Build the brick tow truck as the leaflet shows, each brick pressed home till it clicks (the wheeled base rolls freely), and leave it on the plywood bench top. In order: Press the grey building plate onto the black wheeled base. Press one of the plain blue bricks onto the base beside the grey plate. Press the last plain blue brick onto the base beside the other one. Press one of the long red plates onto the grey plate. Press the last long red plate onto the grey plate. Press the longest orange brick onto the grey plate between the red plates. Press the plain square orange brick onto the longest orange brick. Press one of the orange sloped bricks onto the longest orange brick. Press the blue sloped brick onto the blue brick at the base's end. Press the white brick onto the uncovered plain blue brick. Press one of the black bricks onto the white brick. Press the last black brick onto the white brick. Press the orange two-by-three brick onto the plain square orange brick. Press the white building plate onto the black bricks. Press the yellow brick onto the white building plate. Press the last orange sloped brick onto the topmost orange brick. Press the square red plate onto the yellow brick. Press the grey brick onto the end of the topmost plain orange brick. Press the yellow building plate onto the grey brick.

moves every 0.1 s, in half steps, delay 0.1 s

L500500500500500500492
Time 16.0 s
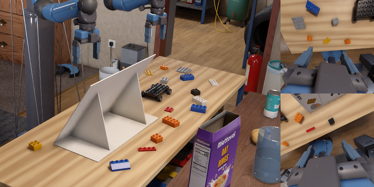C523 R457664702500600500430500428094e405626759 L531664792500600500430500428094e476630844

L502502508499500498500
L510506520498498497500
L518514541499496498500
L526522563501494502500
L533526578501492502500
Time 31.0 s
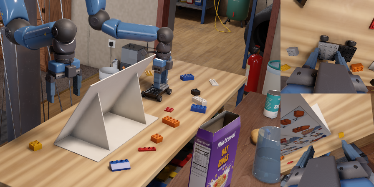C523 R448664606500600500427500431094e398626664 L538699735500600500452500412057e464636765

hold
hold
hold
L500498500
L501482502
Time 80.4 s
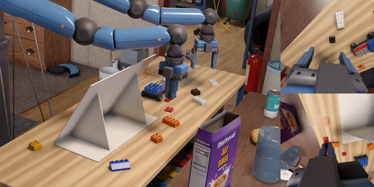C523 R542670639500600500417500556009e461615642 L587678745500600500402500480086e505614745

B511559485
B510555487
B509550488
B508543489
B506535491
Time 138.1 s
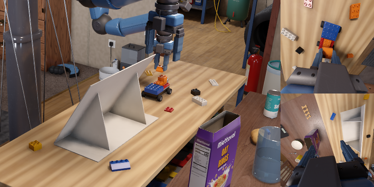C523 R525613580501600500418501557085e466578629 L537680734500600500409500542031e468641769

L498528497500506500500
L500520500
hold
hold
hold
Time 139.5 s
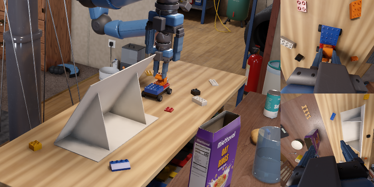C523 R525613580501600500418501557085e466578629 L536688732500600500412500548031e467642769

L502514503
L501512502
L498510501
L498506501
L500504500
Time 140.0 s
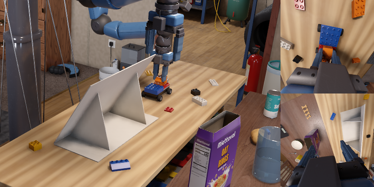C523 R525613580501600500418501557085e466578629 L537691732500600500412500548031e467642770

L502504499
L500508500
L499514503
L499520503
L498522504
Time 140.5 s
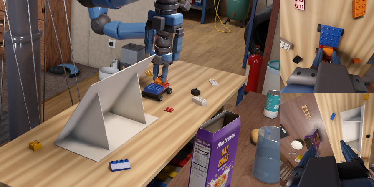C523 R525612580501600500418501557085e466578629 L537692732500600500412500548031e467642770

L497520502
hold
L499512503
L499506503
L498504501
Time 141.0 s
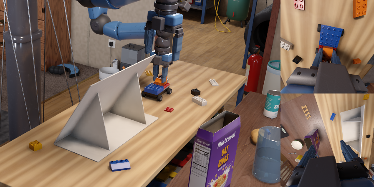C523 R525613580501600500418501557085e466578629 L537692732501600500412501548031e466642770

hold
hold
hold
hold
hold
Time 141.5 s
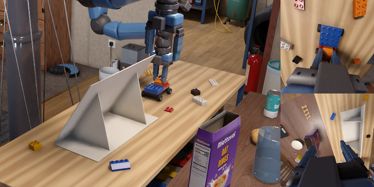C523 R525613580501600500418501557085e466578629 L537692732500600500412500548031e466642770

hold
L499502503500500500510
L500500500500500500507
L500498500
hold
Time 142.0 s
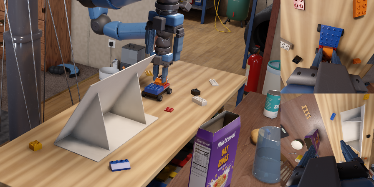C523 R525613580501600500418501557085e466578629 L537693732500600500412500548039e466642770

hold
R501500502 L498498501500500500540
R506504510500498500500 L498484501500500500540
R513510522500496500500 L499466503500498500540
R527518537501492502500 L497448518500494500540
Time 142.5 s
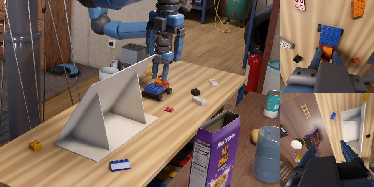C523 R526613582501600500418500557085e466578629 L537690733500600500412500548044e466642770

R536522548500490500500 L494442541500488500534
R535522551498490501500 L488466570500478500500
R530520545498490501500 L481494593500472500500
R522514533 L480506603501470502500
R512508521502496499500 L480508603501468502500
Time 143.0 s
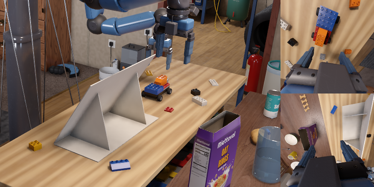C523 R535619594500600500413500549085e470581636 L534681749500600500405501532086e461643774

R504504507 L479510601500468500500
L481510600500468500500
L482508602502468499500
L480510603503468501500
L481510605503468501500
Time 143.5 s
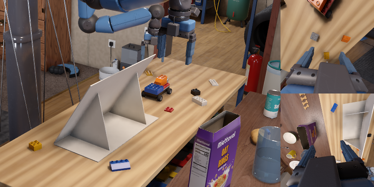C523 R536620595500600500412500548085e471581637 L528684777500600499400500502086e451644779

L483510604502468499500
L483508604500470500500
L482508602501470502500
L482508602503468501500
L483510599503470501500
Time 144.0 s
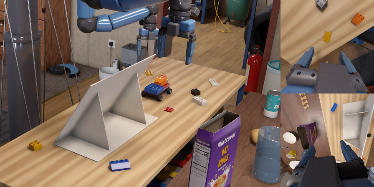C523 R536620595500600500412500548085e471581637 L523686805500600499404500472086e450644779

L485508588502474499500
L488506573502478499500
L492504554501484502500
L495504534501490502500
L498500515
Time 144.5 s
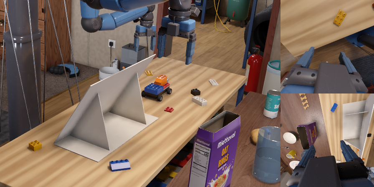C523 R536620595500600500412500548085e471581637 L520688825500600499412499453086e454644782

hold
hold
hold
hold
B500497501
B499492502
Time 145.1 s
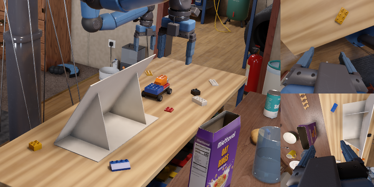C523 R536620595500600500412500548085e471581637 L520688826500600500412500452086e455644782

B498486503
R497500495500500500500 B497480503
L495496496 B496474504
B495468505
B494463506
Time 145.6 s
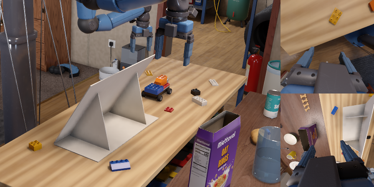C523 R533620590500600500412500547085e467581631 L514688821500600500413500451086e449644776

B494459507
B493456508
B493452508
B492449508
B492446509
